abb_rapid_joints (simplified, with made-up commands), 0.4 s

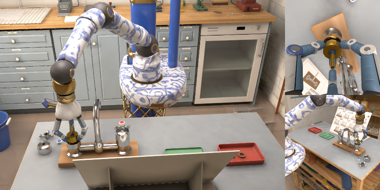R joints 48 47 28 71 -22 66 -147, 542 -305 947, 1 0 -100, -61 79 -1, 39, tips 0 -28 145, 24 13 145, -24 15 146. Torso joints 531. Base. Camera 1412 -102 1616, -86 5 -51, 6 100 -1
MoveAbsJ [48.2,47.1,27.9,71.4,-22.0,66.2,-146.6], v10, fine, tool0;
g_MoveTo 39.2;
Set_thumb [0.0,-27.6,144.9];
Set_index [23.8,12.6,144.8];
Set_middle [-24.3,14.6,145.9];
Set_torso [530.6];
Set_base [0.0,0.0,0.0];

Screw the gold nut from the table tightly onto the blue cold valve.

MoveAbsJ [50.5,48.0,31.9,71.5,-25.2,66.9,-164.4], v40, fine, tool0;
g_MoveTo 19.6;
Set_thumb [0.0,-6.3,135.7];
Set_index [-3.5,-2.1,129.9];
Set_middle [3.7,-2.2,129.3];
Set_base [-0.1,0.0,0.0];
